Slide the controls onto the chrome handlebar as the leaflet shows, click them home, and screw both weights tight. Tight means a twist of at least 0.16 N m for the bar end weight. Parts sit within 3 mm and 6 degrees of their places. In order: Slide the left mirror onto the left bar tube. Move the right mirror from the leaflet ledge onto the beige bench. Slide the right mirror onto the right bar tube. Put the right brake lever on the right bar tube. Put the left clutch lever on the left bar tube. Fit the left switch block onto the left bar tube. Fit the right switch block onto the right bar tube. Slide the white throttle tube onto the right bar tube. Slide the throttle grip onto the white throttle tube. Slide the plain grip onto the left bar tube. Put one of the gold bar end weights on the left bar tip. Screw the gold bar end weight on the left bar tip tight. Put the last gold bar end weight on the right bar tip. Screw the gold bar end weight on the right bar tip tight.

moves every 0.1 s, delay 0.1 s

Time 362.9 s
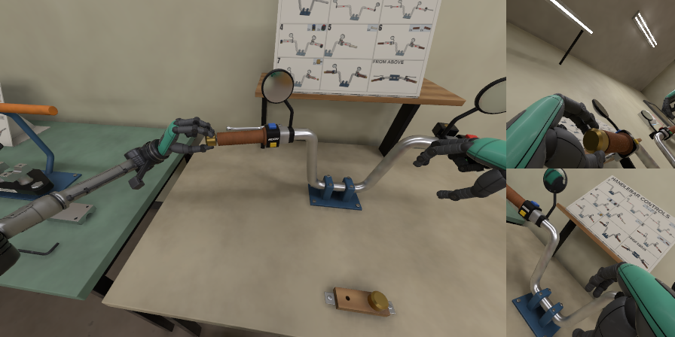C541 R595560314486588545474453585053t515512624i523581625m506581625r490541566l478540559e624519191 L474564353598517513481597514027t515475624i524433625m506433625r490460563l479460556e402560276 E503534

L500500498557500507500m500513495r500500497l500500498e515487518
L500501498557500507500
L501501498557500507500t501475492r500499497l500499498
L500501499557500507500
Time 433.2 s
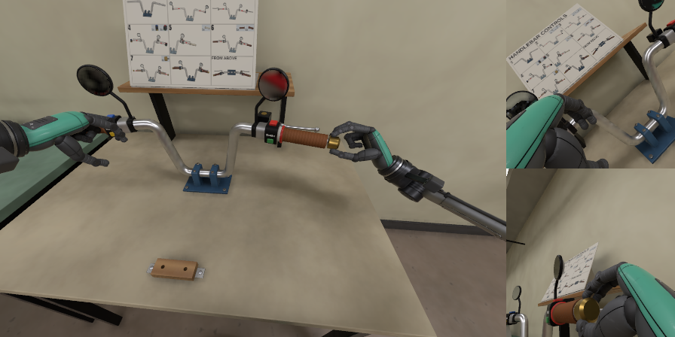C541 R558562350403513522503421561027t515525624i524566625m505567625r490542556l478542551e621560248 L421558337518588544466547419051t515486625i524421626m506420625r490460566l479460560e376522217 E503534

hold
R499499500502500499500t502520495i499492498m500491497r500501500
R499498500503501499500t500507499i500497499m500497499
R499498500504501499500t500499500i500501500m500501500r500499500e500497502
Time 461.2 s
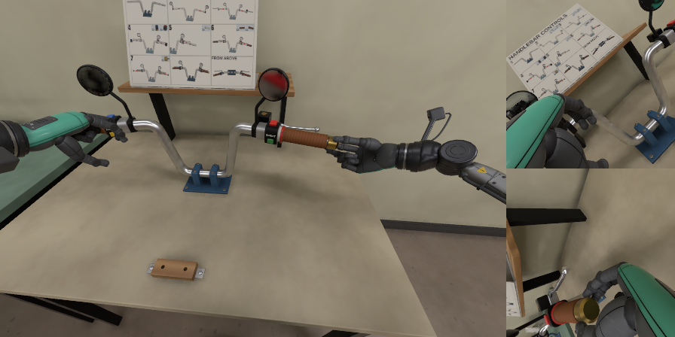C541 R558563350405485526504580559032t515522624i523568626m506570625r490540566l478539560e625556240 L421558337518588544466547419051t515486625i524421626m506420625r490460566l479460560e376522217 E503534

R499501499475500509500t500499500i500499500m500495500
R499500498469499511500t501506499i500495499m500497499l501500499
R499500498468499511500t503520495i499490497m500493497r500500498l501501498
R499499498469500511500t503525493i498487496m499491496r500500497l501500497
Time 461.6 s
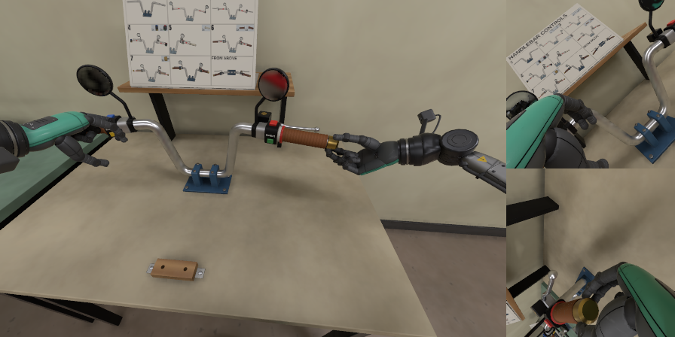C541 R558564350407483532492596528029t514522624i524567626m506567626r490540566l479539559e624555244 L421558337518588544466547419051t515486625i524421626m506420625r490460566l479460560e376522217 E503534

R499500498469500511500r500500497l501500497
R499500498468499511500t505525493i497486496m499489496r500500497
R499500498468499511500t507528491i497484495m500487495r500500497l501500497
R499500497468499511500t509532489i497483494m500486494r500500497
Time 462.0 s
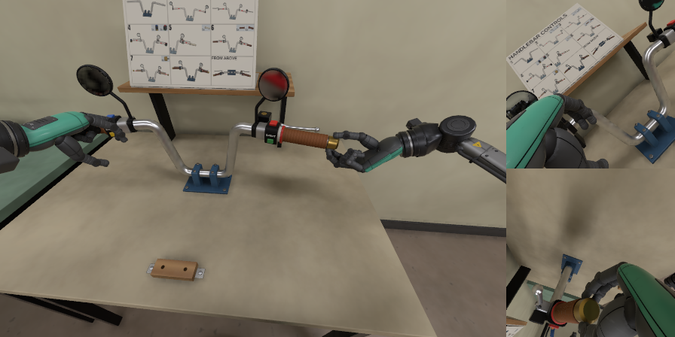C541 R558564350410484540476596484027t511524624i524565626m506566625r490540562l479539556e622555250 L421558337518588544466547419051t515486625i524421626m506420625r490460566l479460560e376522216 E503534

R499499498468500511500t511534488i497483494r500500497l500500498
R499499498468500512500m499486494r500501497l500500498
R499499498468500512500t514533488l500501498
R499499498468499512500
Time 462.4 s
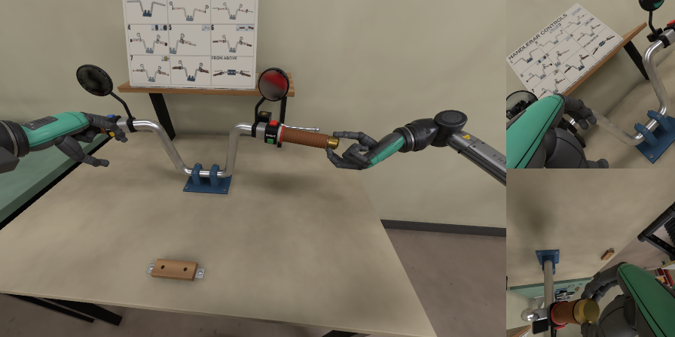C541 R557564349412490547460571441024t505525623i525563625m507566625r491540558l479539553e617556258 L421558337518588544466547419051t515486625i524421626m506420625r490460566l479460560e376522216 E503534

R499498497470499511500t519533488m499485494r499501499l500501499
R500500501509501497500
R501502502t522533488i496483494m499488495r500501499l500501499
hold
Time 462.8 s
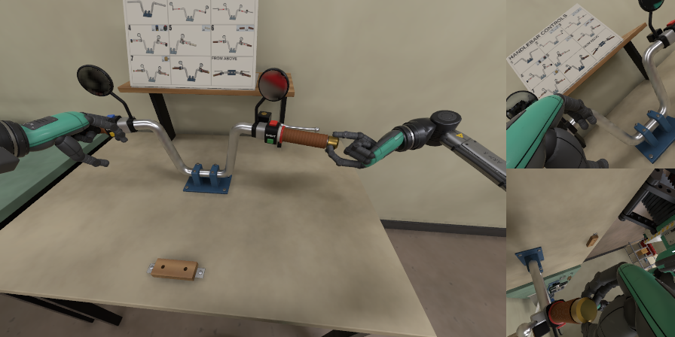C541 R557563349412491547459567437024t510525624i524566626m506563624r490541557l479540552e616556260 L421558337518588544466548419051t515486625i524421626m506420625r490460566l479460560e376522217 E503534

Rt515533488i496480493m500491496r500501499l500501499
hold
R500501502500500500500
hold
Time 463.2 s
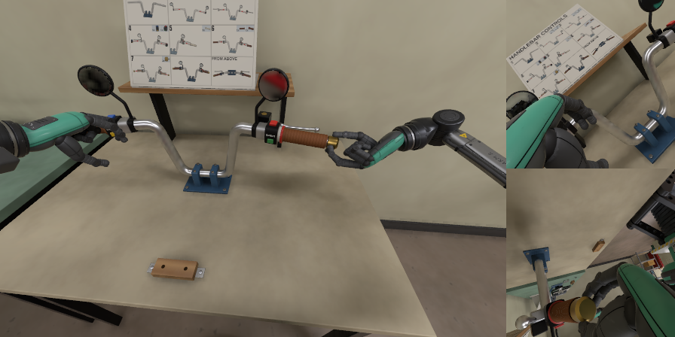C541 R557563349412490547460568439024t512525624i523566626m506562624r490542556l478542551e617556259 L421558337518588544466548419051t515486625i524421626m506420625r490460566l479460560e376522217 E503534

hold
Rt515533487r500501500
R500500501500500500500
hold
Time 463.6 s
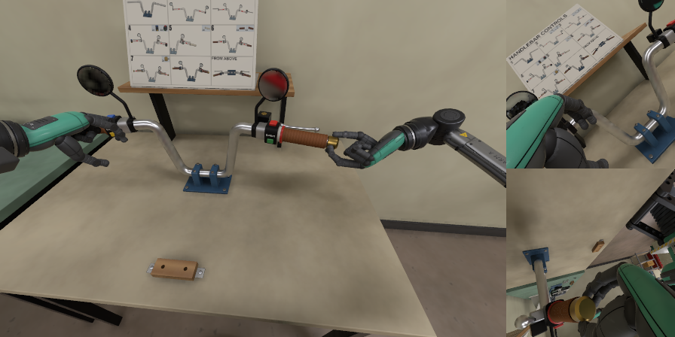C541 R557562348412490546461569439024t513525624i523566626m506562624r490543556l478542551e617555259 L421558337518588544466547419051t515486625i524421626m506420625r490460566l479460560e376522217 E503534

hold
hold
R500500500500500500500t514533487i498479492m499493497
hold
Ri497478492m500495498
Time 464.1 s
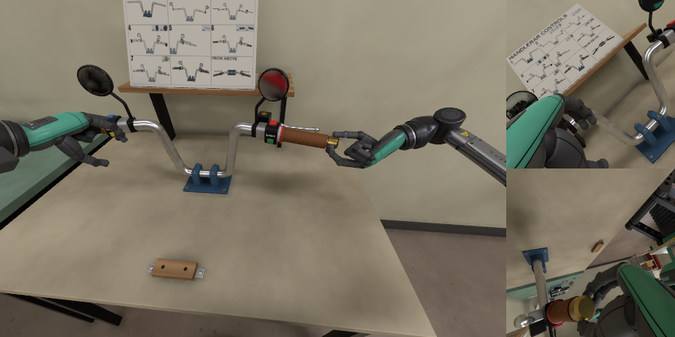C541 R557562348411491546461569438023t514525624i524566626m506560623r490543556l478542551e617555259 L421558337518588544466547419051t515486625i524421626m506420625r490460566l479460560e376522217 E503534

Ri495477492m500498500
Rt511529489i496479492m500499500
Rt505514497i498490498
Rt500499500i501500500m500500499
Rt500499500i500501500m500501500
Rt501499500i500502500m500502500
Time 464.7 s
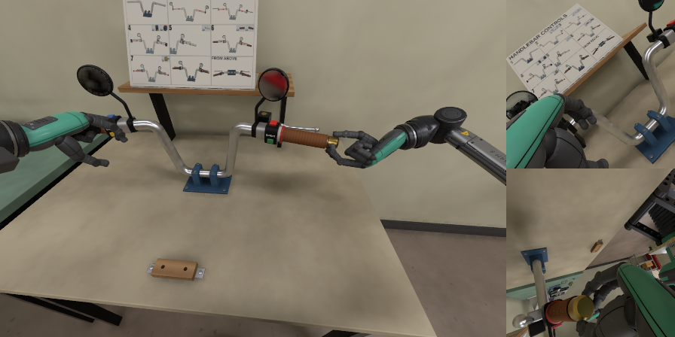C541 R557562348411491545461568438024t514524624i525568626m505558622r490543556l478542551e617555259 L421558337518588544466547419051t515486625i524421626m506420625r490460566l479460560e376522217 E503534

Rt501499500i500502500m500503501
Rt501497499i500504499m500505500
Rt501493500i500508500m500513502r500499502l500499504
Rt501492500i499507500m501514502r500498506l500499503
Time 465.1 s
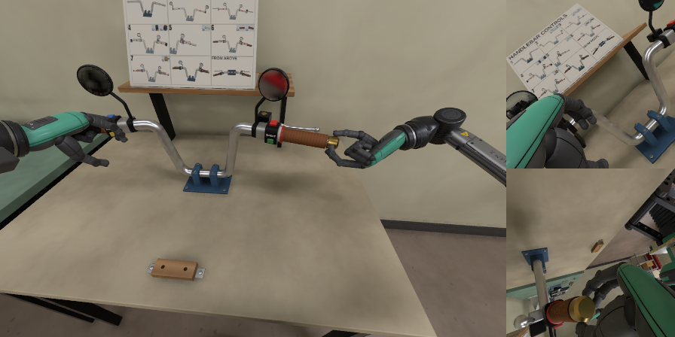C541 R557562348411491546461568438031t514521624i525571625m505563623r490543556l478542551e617555258 L421558337518588544466547419051t515486625i524421626m506420625r490460566l479460560e376522217 E503534

Rt501496501r500499504l501498506
Rm501505501l500499503
Rt500502500r500500502l500500503
Rl500500502
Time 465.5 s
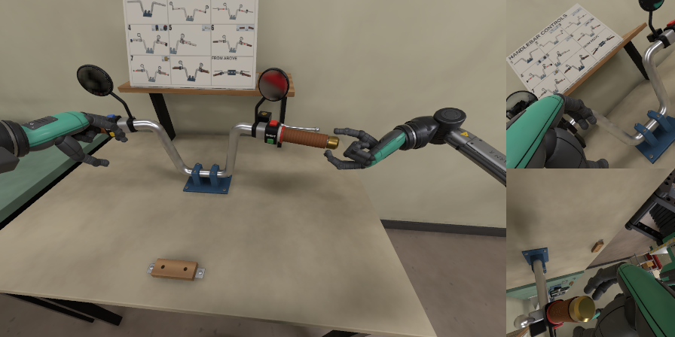C541 R557562348412491546461569438046t515516625i524577626m506576625r490541561l478540557e617555258 L421558337518588544466547419051t515486625i524421626m506420625r490460566l479460560e376522217 E503534

Rm500501500r500500502
Rr500500502
Rl501500501
Rr500500502
hold
Rr500499501l500500501
Rt500501500i500497500m500499500r500499501
R501503503500501501500t500505500i500494500m500495500
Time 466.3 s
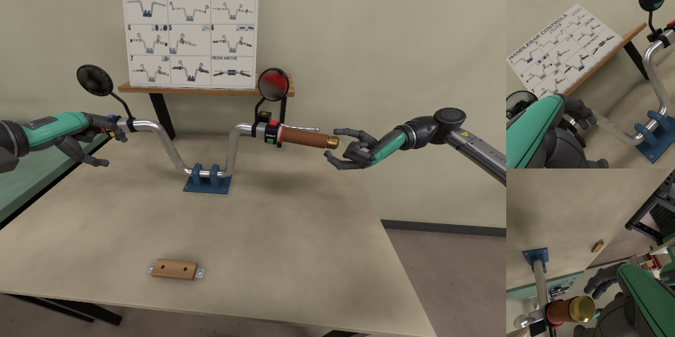C541 R557562348412491546461569438045t515517624i524577626m506577625r490541565l479539559e617555258 L421558337518588544466547419051t515486625i524421626m506420625r490460566l479460560e376522217 E503534

R502508506500503501500i500494499
R501508506t500504500i500493500m500495500
R501504503t499500500i500494500m500495500
Rt500499500i500495500m500495500
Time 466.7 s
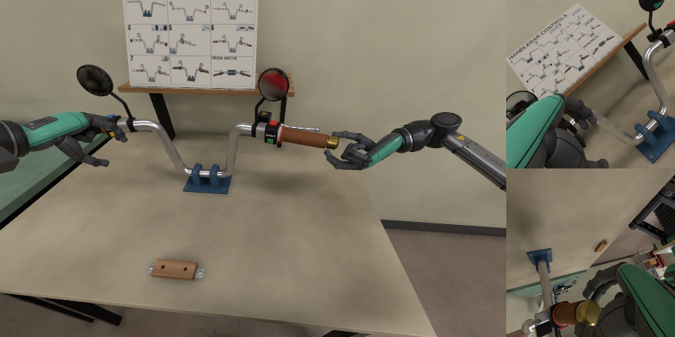C541 R558565350413490548459568439034t515521624i524569626m506571625r490540566l479539560e617556259 L421558337518588544466547419051t515486625i524421626m506420625r490460566l479460560e376522217 E503534

Ri500494500m500495500
Ri500494500m500495500
Ri500494500m500500499
Ri499494500m500501500
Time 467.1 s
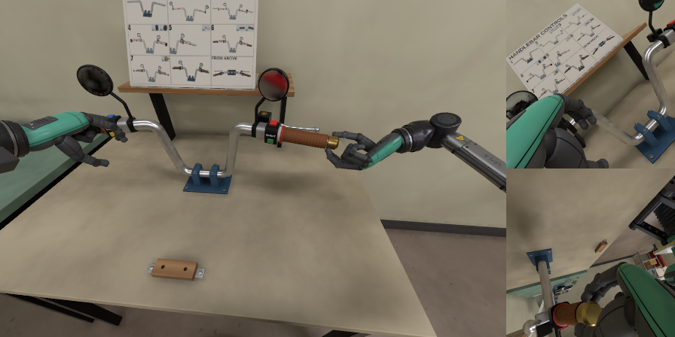C541 R558565350413490548459568439030t515519624i524562626m506567626r490540566l479539560e617556259 L421558337518588544466547419051t515486625i524421626m506420625r490460566l479460560e376522217 E503534

R500499500500500501500t500502500i499497500m500498500
R500499500498500501500t501514498i498493498m500492498r500500498l500500498
R500499500496500502500t501519496i498491496m499490496r500500497
R499499500494500502500l501500497
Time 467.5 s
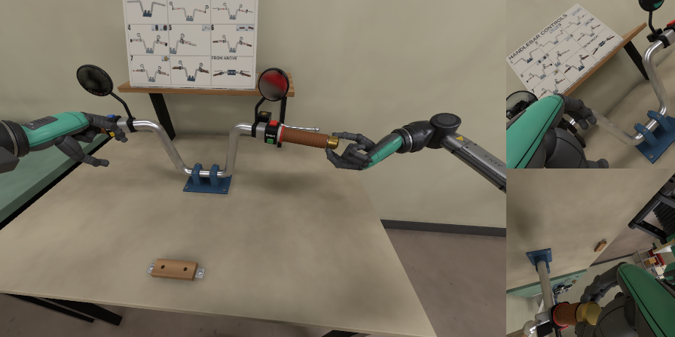C541 R558565350413490548458567438026t515522624i524560626m507567626r490540565l479539559e617556259 L421558337518588544466547419051t515486625i524421626m506420625r490460566l479460560e376522217 E503534

R499499500493500503500t502520495i498489496m499489496r500500497
R500498499493500503500t503523494i498488496m500488496r500500497l501501498
R500498499494500503500t504526493i498487495m500486495l500500498
R499498499494500503500t505529491i497486494m499484494r500500497l500500498
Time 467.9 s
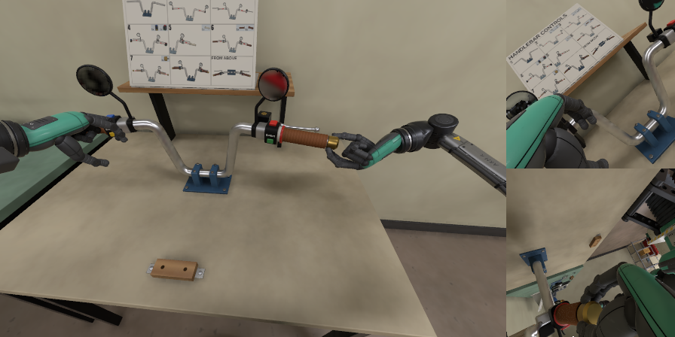C541 R558565350413491549456559432025t513523624i524559626m506567625r490540561l479540556e616557260 L421558337518588544466547419051t515486625i524421626m506420625r490460566l479460560e376522216 E503534

R499498499494500503500t505530490i497485494m499483493l500500498
R500497499495500502500r500501497l500501498
R500497499t505529490l500501498
Rm499482493l500501498
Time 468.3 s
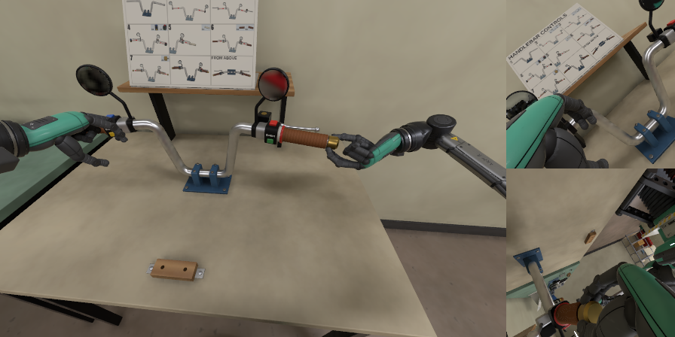C541 R558565350413493549455553428023t513524624i524558625m507567625r491541558l479540553e615557261 L421558336518588544466547419051t515486625i524421626m506420625r490460566l479460560e376522216 E503534

Rt506529490m498482492r499501499
hold
R500498499498501501500
R499497499496501502500r500501499l500501499
R500497498495500502500
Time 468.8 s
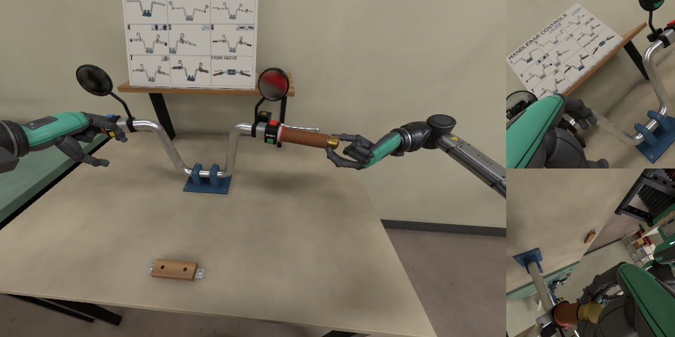C541 R558565350414493550454552428022t514525624i524558625m506567625r490542557l478541552e615557261 L421558336518588544466547419051t515486625i524421626m506420625r490460566l479460560e376522216 E503534

R500497499495500503500
R500497499496500502500
hold
hold
